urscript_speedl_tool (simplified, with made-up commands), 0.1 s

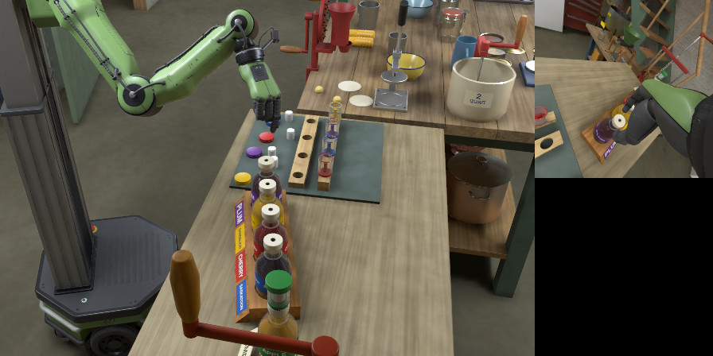R -3 689 1162, 0 100 0, 40 0 -92, 26, tips 15 18 124, 15 76 125, 6 44 74, -10 40 66. Base. Camera 941, 0 59 81, 100 1 0

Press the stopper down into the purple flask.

speedl(in_tool([-0.003, 0.002, 0.108, 0.00, 0.00, 0.00]), a=5)
rq_move(185)
set_thumb([0.000, 0.000, 0.000])
set_index([0.000, 0.000, 0.000])
set_middle([0.000, 0.000, 0.000])
set_ring([0.000, 0.000, 0.000])
set_base([0.000, 0.000, 0.00])
